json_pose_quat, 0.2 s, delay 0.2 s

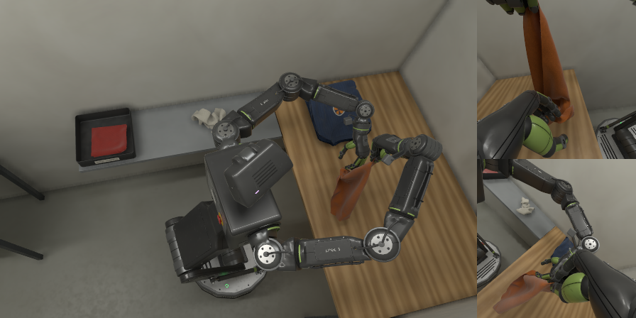R 489 -45 465, 0 -13 -99, -4 99 -13, 0, tips 13 44 124, 21 50 126, 3 47 125, -12 47 122, -27 49 109. L 490 39 273, -43 -7 -90, -16 99 0, 33, tips 15 -23 124, 21 -70 125, 4 -71 125, -13 -71 122, -27 -73 110. Base. Camera -164 -340 1477, 19 39 -90, 94 -34 5
{"right": {"position": [0.489, -0.045, 0.465], "rotation": [0.001, 0.022, -0.998, 0.067], "gripper": 0.000, "thumb": [0.013, 0.044, 0.124], "index": [0.021, 0.050, 0.126], "middle": [0.003, 0.047, 0.125], "ring": [-0.012, 0.047, 0.122], "little": [-0.027, 0.049, 0.109]}, "left": {"position": [0.490, 0.039, 0.273], "rotation": [0.224, 0.079, -0.971, 0.016], "gripper": 0.033, "thumb": [0.015, -0.023, 0.124], "index": [0.021, -0.070, 0.125], "middle": [0.004, -0.071, 0.125], "ring": [-0.013, -0.071, 0.122], "little": [-0.027, -0.073, 0.110]}, "base": [0.000, 0.000, 0.000]}

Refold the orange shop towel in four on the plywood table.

{"right": {"position": [0.490, -0.045, 0.465], "thumb": [0.020, 0.077, 0.105], "index": [0.019, 0.029, 0.116], "middle": [0.005, 0.037, 0.119]}, "left": {"position": [0.498, 0.061, 0.277], "rotation": [0.274, 0.144, -0.950, 0.040], "index": [0.021, -0.071, 0.125], "middle": [0.003, -0.071, 0.125], "ring": [-0.013, -0.070, 0.122]}}
